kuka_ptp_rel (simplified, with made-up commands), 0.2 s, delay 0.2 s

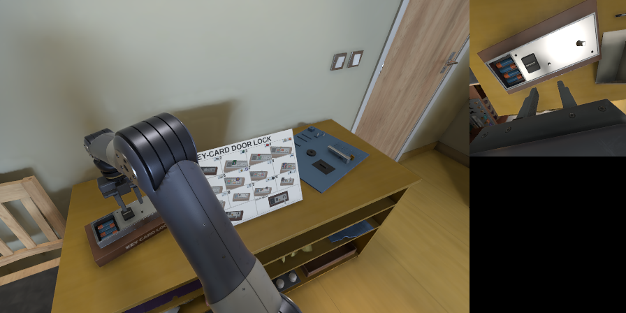R joints -14 46 63 0 76 15, 572 130 166, -9 -2 -100, -1 -100 2, 40. Torso joints 478. Base. Camera 13 107 734, 64 -43 -64, -55 -83 0

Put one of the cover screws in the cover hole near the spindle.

PTP_REL {A1 1.10, A2 -5.23, A3 6.20, A4 -0.45, A5 -1.86, A6 1.19}
